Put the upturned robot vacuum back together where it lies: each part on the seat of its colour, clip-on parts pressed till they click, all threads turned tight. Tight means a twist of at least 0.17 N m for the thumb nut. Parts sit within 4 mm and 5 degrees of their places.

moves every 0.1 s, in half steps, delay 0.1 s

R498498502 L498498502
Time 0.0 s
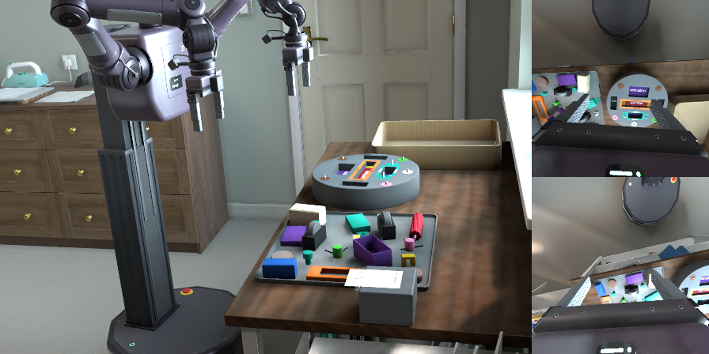C519 R454610676500600500540500592110e378528677 L515609747500600500540500592110e486531817

R498492502 L498494502
R498478502e506480501 L499480504e501484496
R499462504e506462501 L499462504e502466498
R499454504e506456501 L498452502e499458496
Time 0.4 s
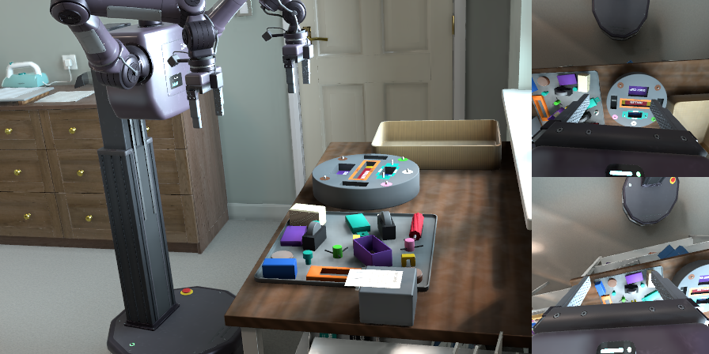C519 R454607676500600500540500592110e378527677 L515606747500600500540500592110e486529817

R497454505e506458501 L497456503e499460494
R498462502e506460499 L498464502e503464495
R498478502e507470496 L498478502e505476495
hold
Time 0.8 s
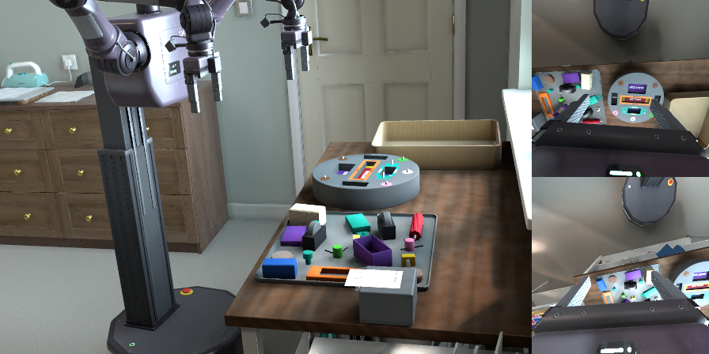C519 R454598676500600500540500592110e378517677 L515597747500600500540500592110e486520817

hold
L499498504
R498496502
hold
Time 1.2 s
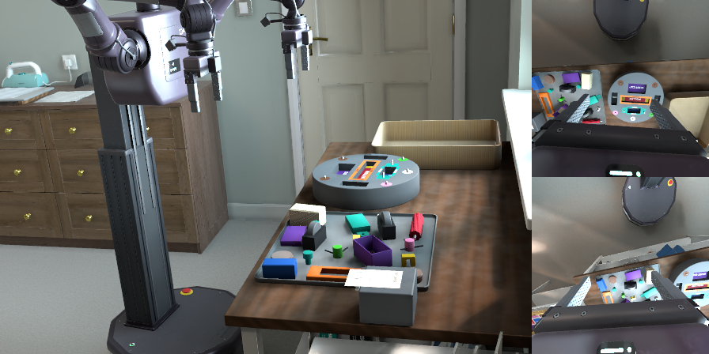C519 R454598676500600500540500592110e378516677 L515597747500600500540500592110e487518817

B502499498
B506494494
B513488487
B519482480
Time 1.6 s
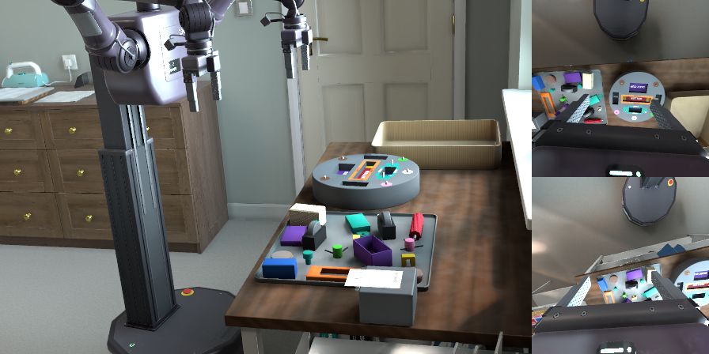C519 R453598673500600500542500591110e378516674 L515596742500600500542500591110e489518812

B526476474
B531470469
B535465464
B539461460
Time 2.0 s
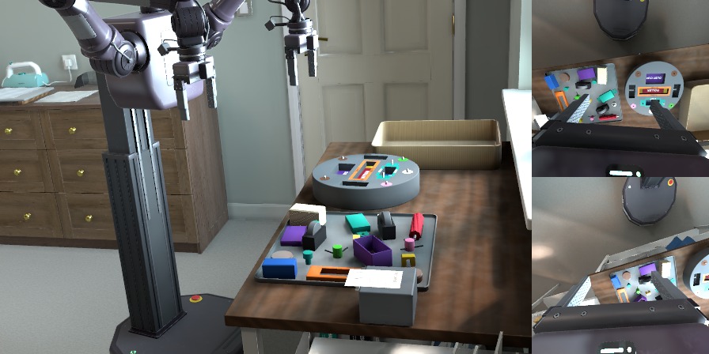C519 R449598650500600500550500586110e374516659 L518597713500600500550500587110e497518786

B542459456
B544457454
B546455452
R498498502 B546454452
